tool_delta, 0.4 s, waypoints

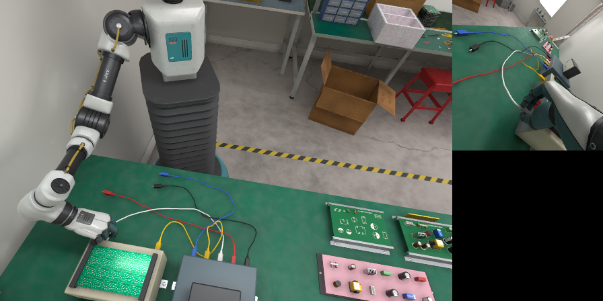R -328 799 266, 6 99 -10, 100 -7 -3, 8, tips 17 36 125, 25 58 126, 6 60 126, -10 43 57, -22 42 51. Base. Camera 870, 6 78 62, 100 -8 0

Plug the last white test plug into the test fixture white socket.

R490496501500500493492t498504499i499496499m500497499r500499503l501498503 B500500500
